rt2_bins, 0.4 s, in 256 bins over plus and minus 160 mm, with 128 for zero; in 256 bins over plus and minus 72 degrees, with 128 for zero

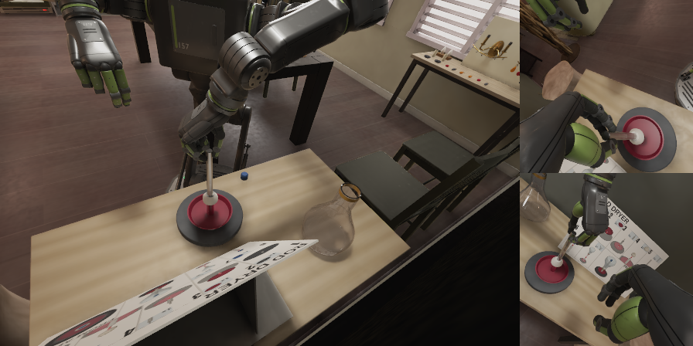R 445 -55 1088, 0 -1 -100, 74 67 -1, 19, tips 15 30 124, 24 64 125, 6 64 125, -10 40 66, -21 39 59. L 482 150 1014, -4 21 -98, -18 96 21, 7, tips 16 -35 124, 24 -57 125, 6 -58 125, -10 -42 57, -22 -41 52. Base. Camera 869 276 1379, -70 -1 -71, -15 98 13

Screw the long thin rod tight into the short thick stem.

0 128 128 128 128 128 128 202 128 128 128 128 128 128 128 128 128 128 128 128 128 128 128 128 128 129 128 128 47 255 128 128 128 128 128 128 128 128 128 128 127 127 128 128 128 128 128 128
